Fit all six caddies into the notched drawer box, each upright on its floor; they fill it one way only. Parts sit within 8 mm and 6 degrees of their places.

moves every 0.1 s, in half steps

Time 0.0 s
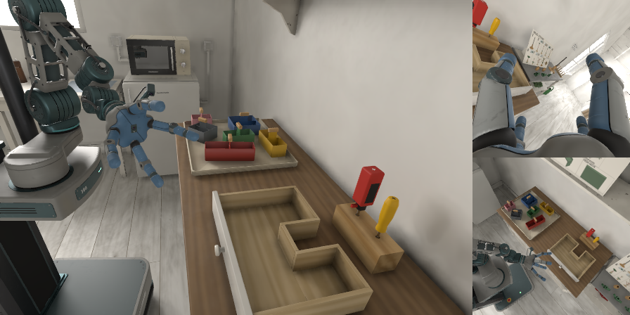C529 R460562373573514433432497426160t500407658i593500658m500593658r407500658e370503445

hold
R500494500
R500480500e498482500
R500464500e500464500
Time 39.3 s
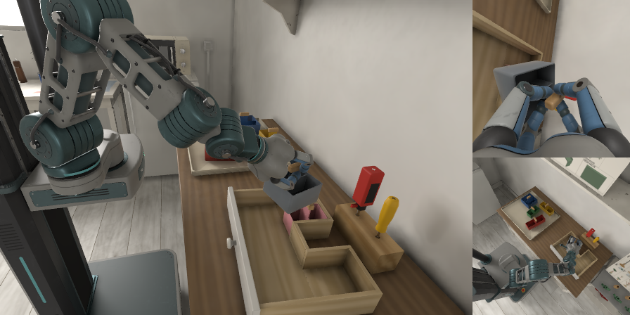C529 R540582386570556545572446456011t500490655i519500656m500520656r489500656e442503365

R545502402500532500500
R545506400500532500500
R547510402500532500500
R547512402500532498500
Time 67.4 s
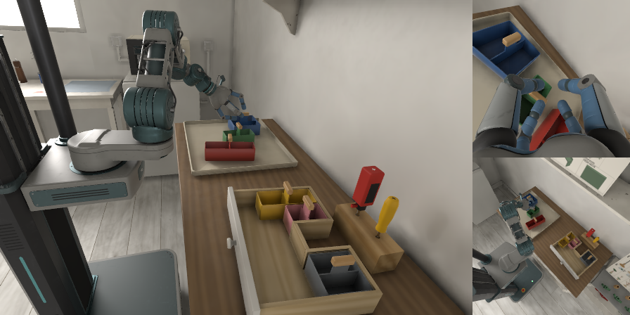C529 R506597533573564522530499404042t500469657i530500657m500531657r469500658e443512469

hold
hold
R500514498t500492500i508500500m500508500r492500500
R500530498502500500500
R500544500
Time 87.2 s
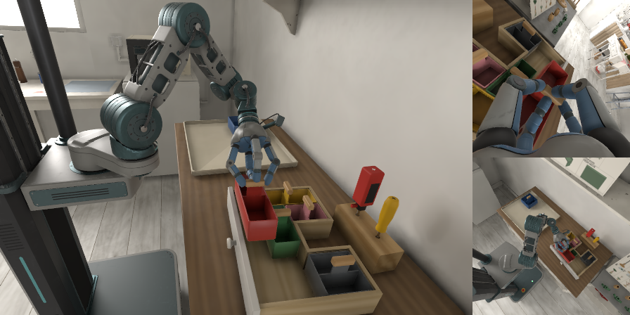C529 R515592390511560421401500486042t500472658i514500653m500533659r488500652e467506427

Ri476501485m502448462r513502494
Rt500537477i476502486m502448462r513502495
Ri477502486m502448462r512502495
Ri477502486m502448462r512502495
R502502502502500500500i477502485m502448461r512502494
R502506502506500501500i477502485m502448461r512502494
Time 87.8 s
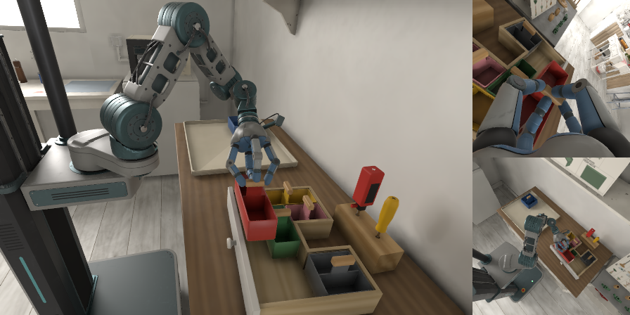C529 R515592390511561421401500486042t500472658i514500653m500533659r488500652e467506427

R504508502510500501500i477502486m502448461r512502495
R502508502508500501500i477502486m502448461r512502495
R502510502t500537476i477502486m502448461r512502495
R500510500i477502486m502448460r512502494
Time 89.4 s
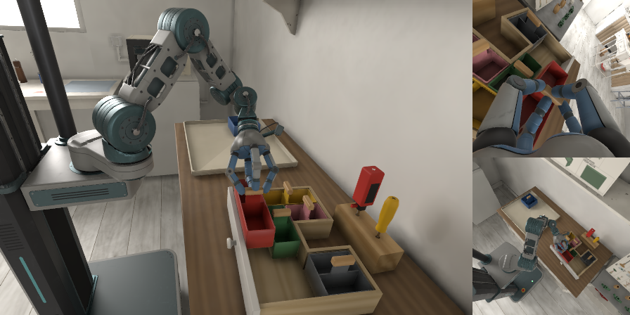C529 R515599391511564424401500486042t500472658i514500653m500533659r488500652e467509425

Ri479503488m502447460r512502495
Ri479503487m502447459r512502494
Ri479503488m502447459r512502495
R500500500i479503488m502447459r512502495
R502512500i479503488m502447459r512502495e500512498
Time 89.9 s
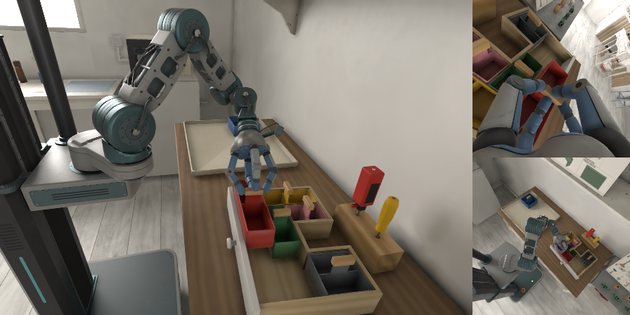C529 R515599391511565424401500486042t500472658i514500653m500533659r488500652e467509425

R502524500i479503488m502447460r512502495e502526498
R502530502i479503488m502447459r512502495e500534498
R500532504i479503488m502447459r512502494e498536498
R499534506i479503488m502447459r512502494e500534500
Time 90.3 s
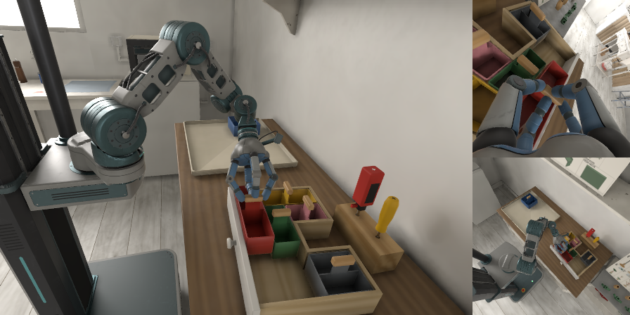C529 R515606391511564424401500486042t500472658i514500653m500533659r488500652e468516425

R499532506i479503489m502447460r512502495
R499526506i479503488m502447459r512502495
R500518504t501538474i479503488m502447459r512502495
R500514500i479503488m502447459r512502494e494520497
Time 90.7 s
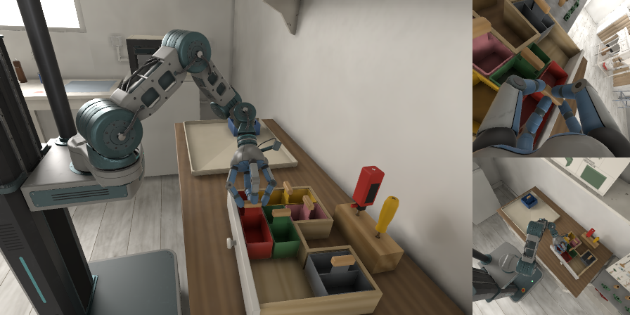C529 R516611392511564424401500486042t500472658i514500654m500533659r488500652e468521426

R500512500i480503488m502447459r512502494
Ri480503488m502447459r512502494
R500502502i480503488m502447459r512502495
R500502500i480503489m502447460r512502495
Ri480503489m502447460r512502495
Rt501538475i480503489m502447460r512502495
Rt501538475i480504489m502447460r512502495
Rt501538475i480504489m502447460r512502495
Rt500521490i490502495m501469485r506501498
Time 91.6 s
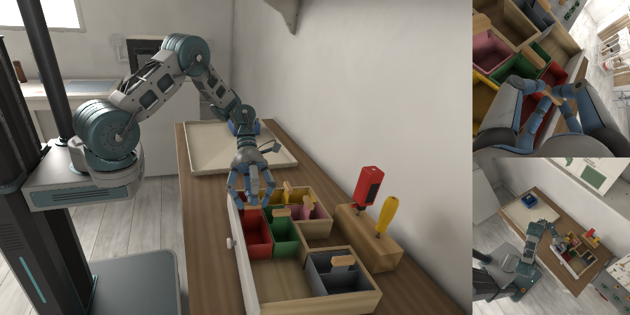C529 R515612392511564424401500486042t500472658i514500654m500533659r488500652e468523426

Rt500500499i500500499m500499500r500500499e495506494
R500500500t500498500i502500500m500502500r498500500e492508495
Rt500496499i504500500m500504499r496500500e492512495
R500498498t500491500i517500502m500509499r482500503
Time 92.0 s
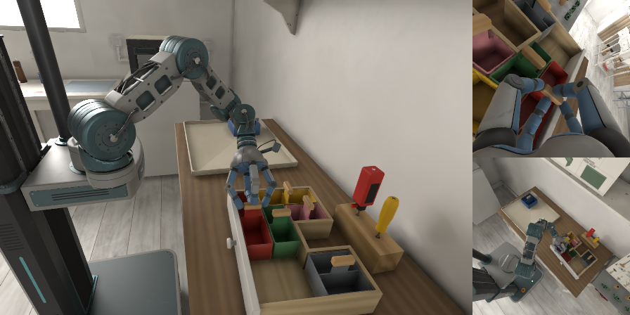C529 R515612392511564424401500486050t500468657i517500654m500537659r485500652e467525425

Rt500489500i523500503m500509499r475500505
R500498500t500495500i519500503m500503499r476500504e496506498
R500496500i510500502m500497499r488500503e492508495
Rt500502500i503500501m500495499e496508498
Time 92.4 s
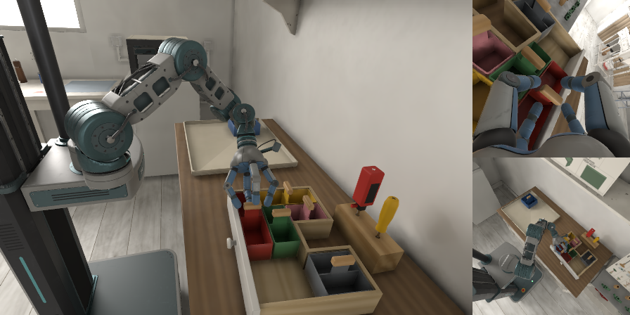C529 R515612392511565424401500486061t500461657i538500657m500541658r462500657e466526425

R500498500m500496500
hold
hold
hold
R500482504
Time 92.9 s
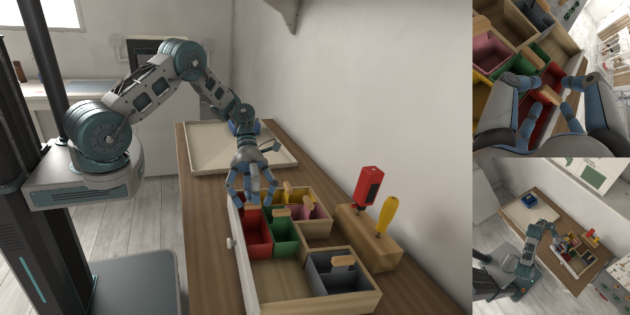C529 R515611392511564424401500486057t500462658i538500657m500538658r462500657e466526424

R501460512
R501442534500498500500
R499438558500496502500
R499444584502486504500
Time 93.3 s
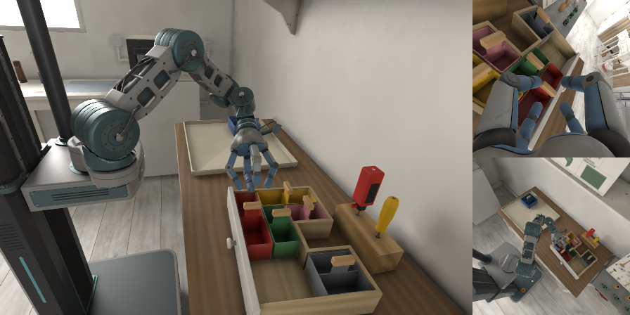C529 R515600401513565425401500483057t500462658i538500657m500538658r462500657e464521427

R500456598501476506500
R497468600499468508500
R497476598499464510500
R497484598499462512500
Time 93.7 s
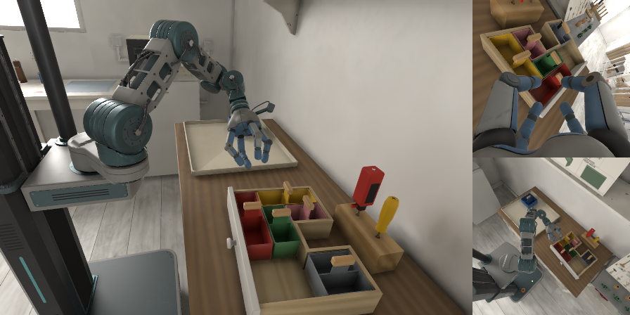C529 R515593422526567430409494460057t500462658i538500657m500538658r462500657e459516435

R499488598499462510500
R499490602497462510500
R499492606497462510500e488490551
R500494610497462510500
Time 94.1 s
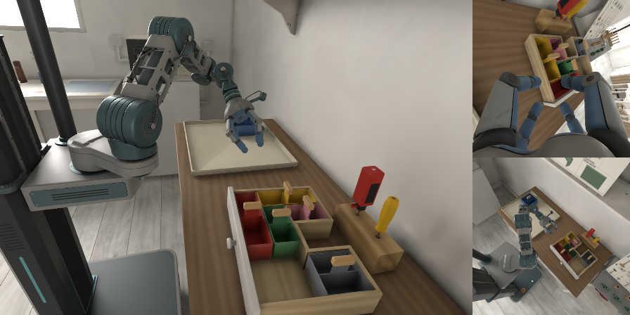C529 R515591444539568438424486437057t500462658i538500657m500538658r462500657e456515445

R500496610497464508500e489492553
R499498604497464508500e488496547
R498500594497462508500
R498500588495462508500
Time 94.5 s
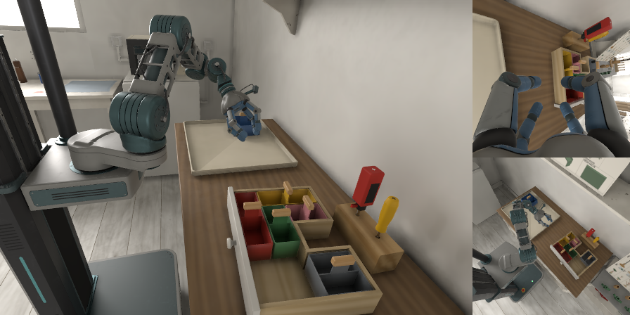C529 R515591466551569448444480419057t500462658i538500657m500538658r462500657e453514455

R499500586495462508500
R500500588493462507500
R501500586493460507500
R499500586493460507500
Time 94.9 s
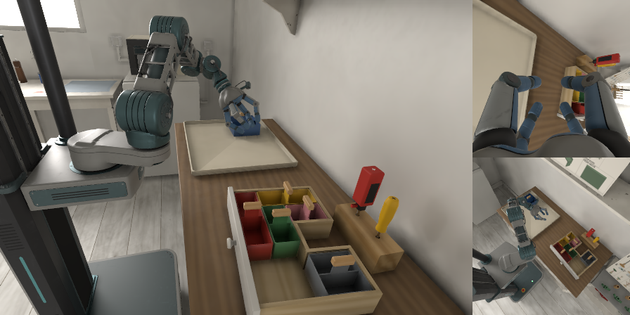C529 R515591485559570460470473408057t500462658i538500657m500538658r462500657e451515462

R499498586494462505500
R499500586494462505500
R501500586494460503500
R501500584492460503500
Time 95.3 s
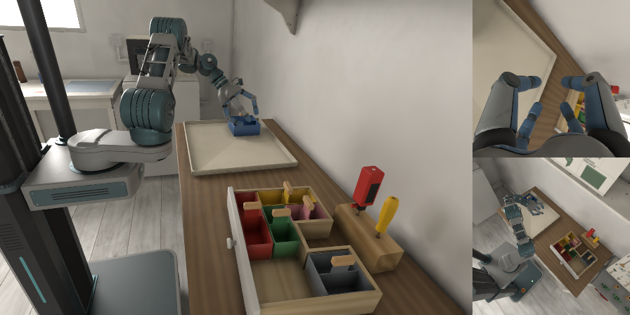C529 R515591503566570474498467406057t500462658i538500657m500538658r462500657e449516469

R501498584492462503500
R498500588492460503500
R501500586492460501500
R501498584492460501500
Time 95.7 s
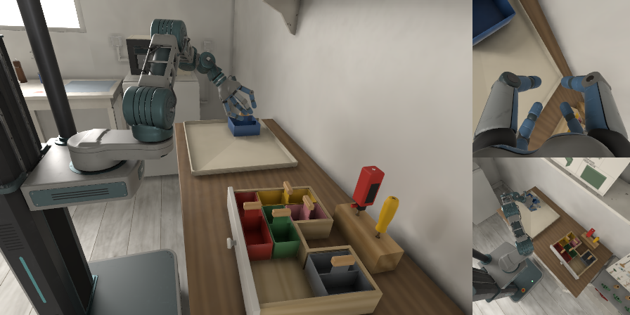C529 R515591522570571488525461411057t500462658i538500657m500538658r462500657e447517475

R501500586492462501500
R500500592492462499500
R499500600492464499500
R499502606492464499500
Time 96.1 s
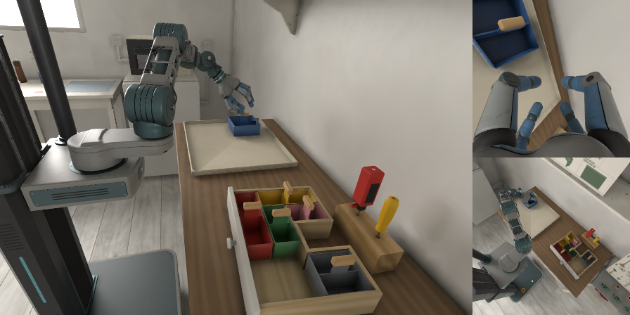C529 R515591542571571502547455424057t500462658i538500657m500538658r462500657e447520483

R500506610492464497500
R501512608492464497500
R501518606494468497500
R502526593496476498500
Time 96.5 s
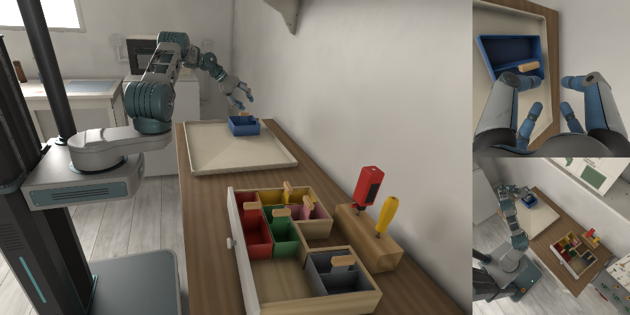C529 R515594565570570515562451440057t500462658i538500657m500538658r462500657e446527495

R502532572498484498500
R500532544498490498500
R500528520
R501518506
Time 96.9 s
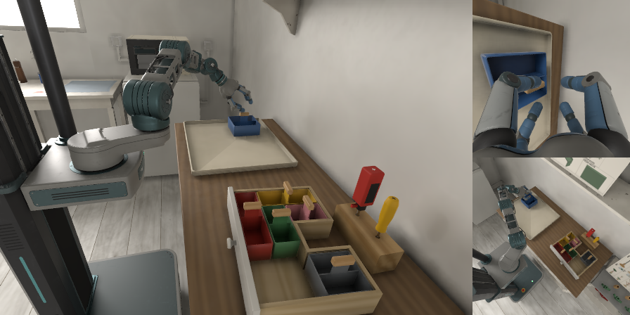C529 R514600574570570518565449444057t500462658i538500657m500538658r462500657e445534502

hold
R500502500
hold
hold
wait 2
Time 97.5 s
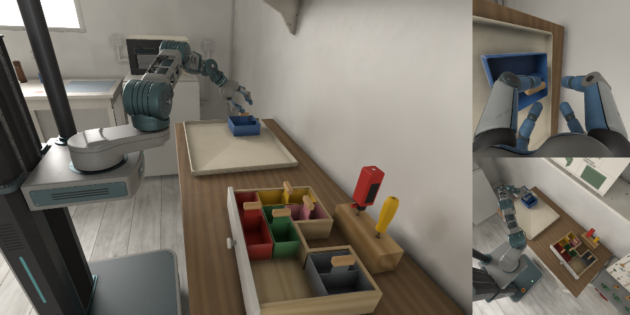C529 R515601574570570518565449444057t500462658i538500657m500538658r462500657e445535503

R500518500t500505500i495500500m500494500r505500500
R500538500e504526502
R500554500t500506500r505500500
R500556500t500501500i499500500m500498500r501500500
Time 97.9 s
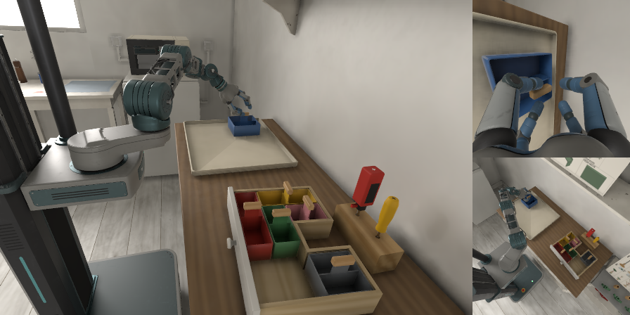C529 R515607574570570518565449444047t500467658i534500657m500533658r466500657e446539503

R498546498t500507498i491500497m500490497r510500497
R500532498t500502500i497500500m500498500r502500500
R500518498t500506498i492500497m500492497r508500497
R500508500t500498501i502500501m500503501r498500501
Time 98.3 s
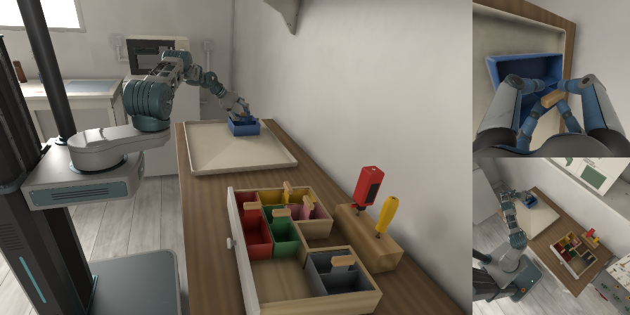C529 R515615573570569518565449444038t500471657i529500656m500528657r471500656e446543504

Ri502500501
hold
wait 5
Rt500505500i496500500m500496500r504500500
hold
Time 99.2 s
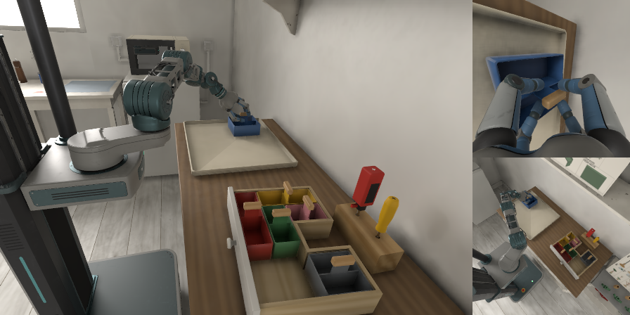C529 R514615574570570518565449444041t500470658i530500657m500530657r470500657e446543504

Rt500505500m500495500r504500500
Rt500505500i496500500m500495500r504500500
Rt500505500i496500500m500495500r504500500
Rt500505500m500495500r504500500
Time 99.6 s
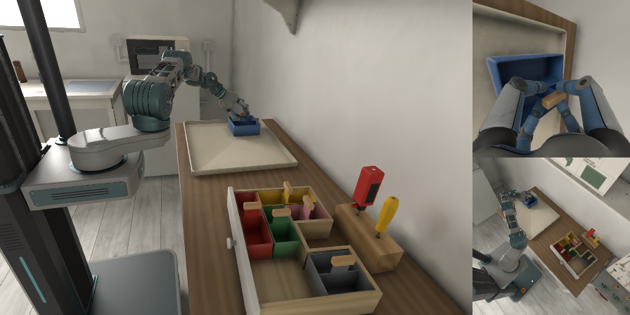C529 R514615574570570518565449444028t500477658i525500657m500524657r475500657e446543504

Rt500506500i496500500m500495500r504500500
Rt500505500i499500500m500501500r504500500
R502500500t500506499i501500500r504500500
Rt500506500m500501500r504500501
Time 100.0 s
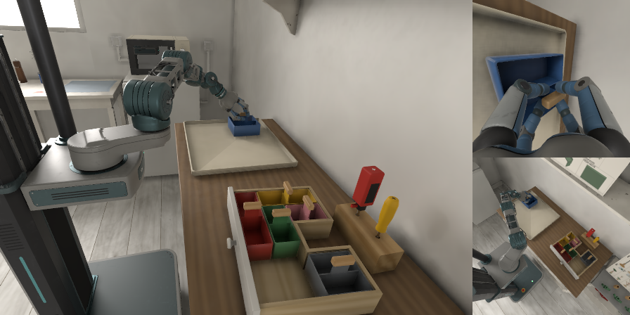C529 R514615574570570518565449444021t500483658i524500657m500524658r480500657e446543504

Rt500505500r504500500
Rt500499500r505500500
Rr505500500
Rm500499499r505500500
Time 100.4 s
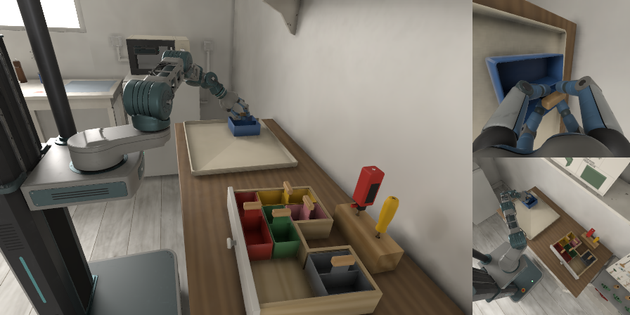C529 R515615574570570518565449444020t500485658i525500657m500524658r485500658e446543504

Rr505500500
Rt500505498i493500497m500491496r507500496
Rt500513494i481500492m500480491r518500489
Rt500516491i477500488m500476488r522500485
Rt500517490i474500486m500475486r525500483
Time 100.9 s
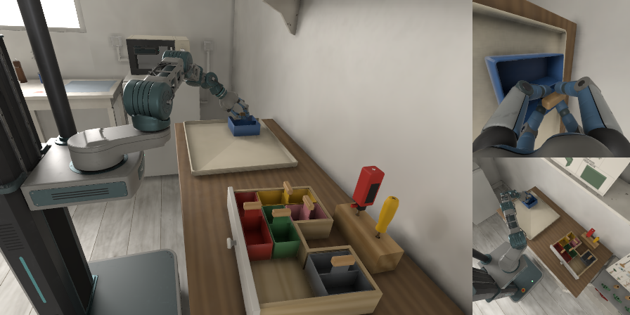C529 R515615574570570518565449444014t500487656i522500656m500520656r489500656e446543504

Rt500518489i471500483m500471483r528500480
Rt500519488i470500482m500470481r529500479
Rt500517489i472500483m500472482r527500480
Rt500520487i468500480m500468479r530500477
R498496498t500524484i463500474m500463473r535500471
R498480498t500525483i462500472m500461471r537500469
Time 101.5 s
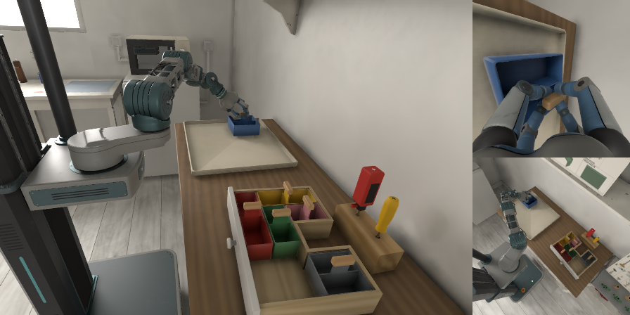C529 R515615574570569518565449444012t500488655i521500656m500519656r490500656e446543504

R500456500r536500470
R500426500t500522485i465500476m500465475r533500474
R498408496t500519488i469500480m500468479r529500478
R500398480t500522486i465500476m500465475r533500474
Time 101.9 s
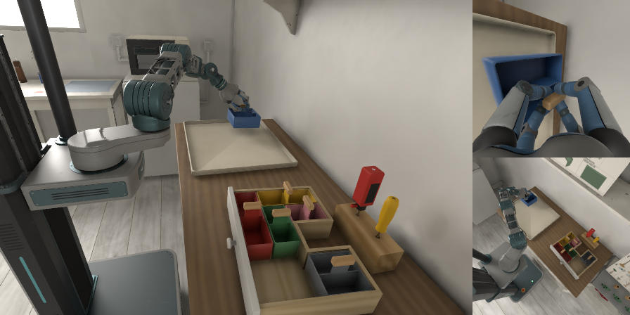C529 R515602573570569518565449444012t500488655i521500656m500519656r490500656e446536502

R501404460t500524483i462500472m500461471r536500470
R506426428
R506450404
R508470388500502500500t500524484
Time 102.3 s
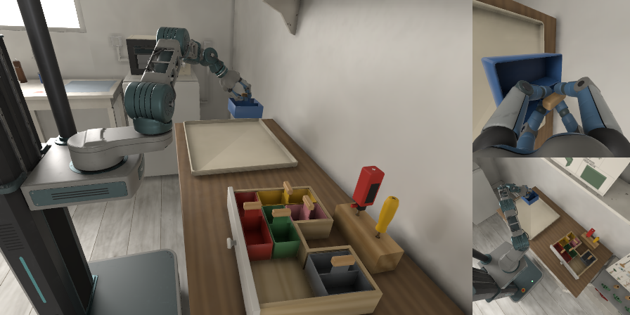C529 R515586560570569518565449444011t500489655i521500656m500519656r490500656e447522488

R506480386
R506488386500502500500e507456396
R504494386500502500500
R506498384
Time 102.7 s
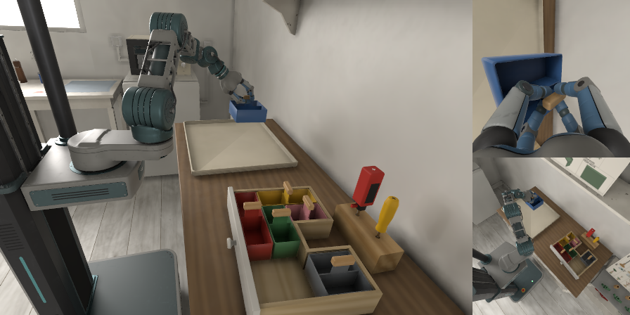C529 R517583536570569518564449443011t500489655i521500656m500519656r490500656e449512467

R506498384500502500500
R506500384500504500500
R506500384m499461471r535500472
R506500386500502500500
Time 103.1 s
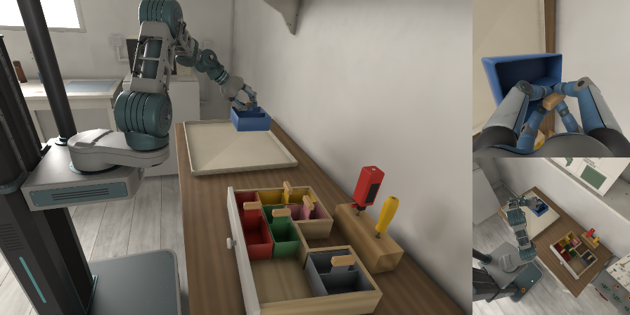C529 R518583512571568518563449442011t500489655i521500656m500519656r490500656e449504447

R506500384500502500500
R504500384500504500500
R504500386
R506500388500502500500
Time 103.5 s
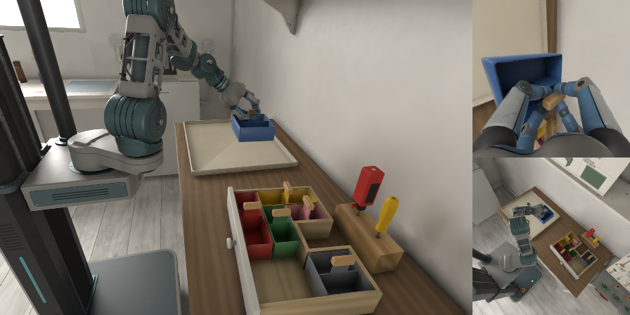C529 R520583488572567517562449441011t500489655i521500656m500519656r490500656e446498429

R508498386
R506500386500502500500
R506500386500504498500
R506500386
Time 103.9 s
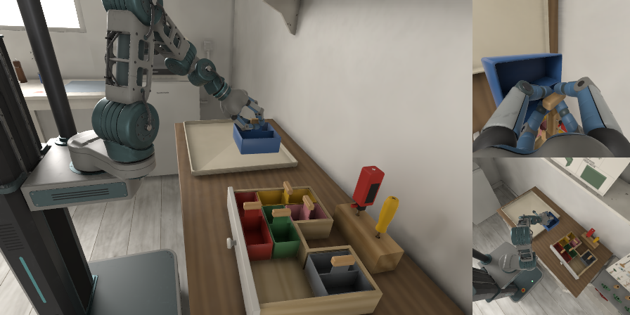C529 R521584464573567516561448439011t500489655i521500656m500519656r490500656e443495412

R506498386500502500500t500523484i461500471m499461470
R506498386500502500500
R506498386e454500432
R506500386502502500500e451502438
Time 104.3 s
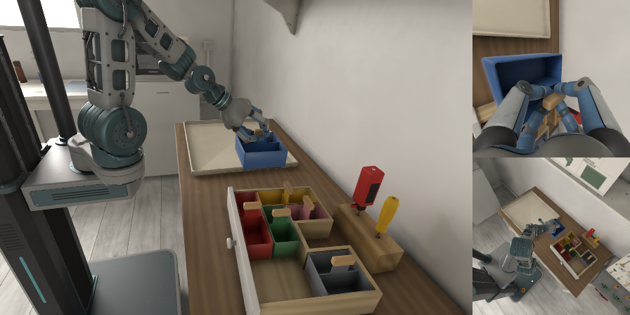C529 R523584441573566516560448439011t500489655i521500656m500519656r490500656e435493396

R502498384502504498500e453502446
R506500388e458500452
R506498388e464500457
R504498384500502498500m499461470r534500473e471498461
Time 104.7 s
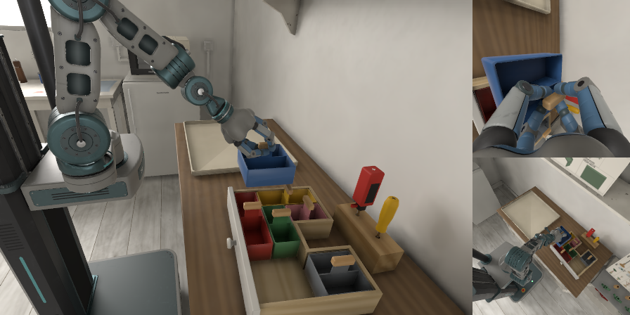C529 R524584417574565515558448437011t500489655i521500656m500519656r490500656e427493386

R506500386m499461470e477502466
R506500386502502500500m499461470
R504498384502502500500m499461470
R506498386502502498500m499461470
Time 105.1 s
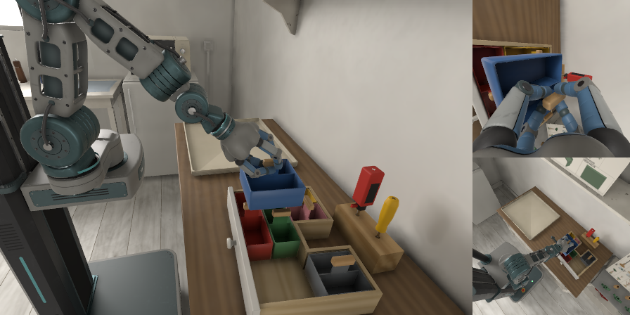C529 R526584392575565514557448436011t500489655i521500656m500519656r490500656e423494379

R506500386500502498500m499461470
R506502386m499461469
R506506386i461500470m498461469
R506512388502502498500m498461469
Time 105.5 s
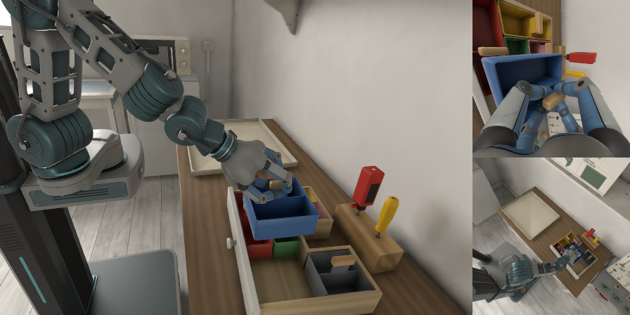C529 R527584369575564514556448436011t500489655i521500656m500519656r490500656e425496370

R504518390m498461470
R504524406m498461470
R504532428t499523485m498461470
R502532456m498461470
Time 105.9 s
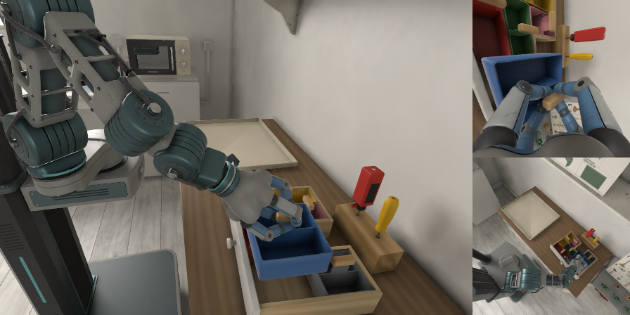C529 R529590349576564514555448435011t500489655i521500656m500519656r490500656e430502359

R500526478t499523485m498461470r534500474
R499516494t499523485m498461470
Rt499523485m498461469
Rt499523485m498461469
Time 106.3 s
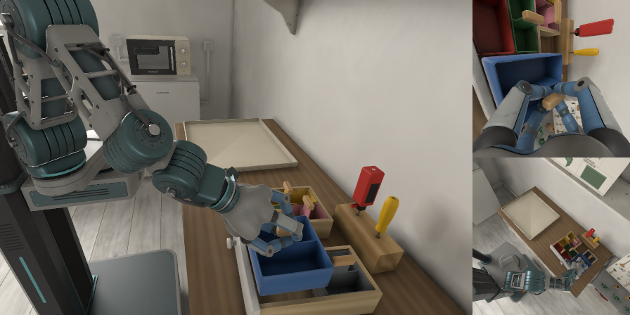C529 R529594346576563514555448435011t500489655i521500656m500519656r490500656e432504356

Rt499523485m498460469
R500500500t499523485m498460469
Rt499523485m498460469
Rt499523485m498460469
R500500502t499523485m498460469r533500474
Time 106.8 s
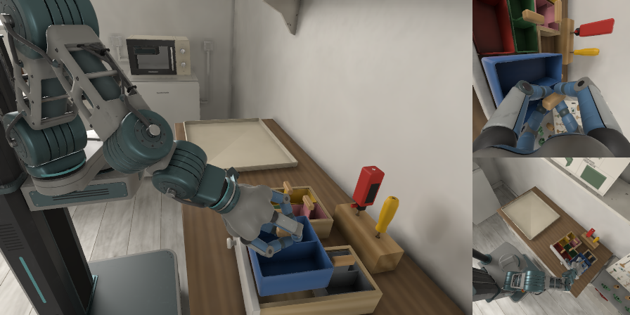C529 R529594346576563514555448435011t500489655i521500656m500519656r490500656e432504356

R500504502500500498500t499523485m498460469
R502510502500502496500t499523485m498460469
R500512500t499523485m498460469
R500512502t499523485m498460469
